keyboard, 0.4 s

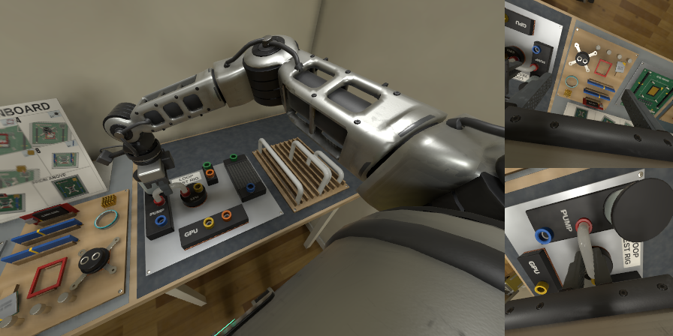R -242 388 285, 0 100 -1, -42 1 91, 15. L -390 177 84, 0 100 0, -84 0 -55, 110. Base. Head -33 47. Camera 471, 0 73 68, 100 0 0

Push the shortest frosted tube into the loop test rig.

R> r5 x15
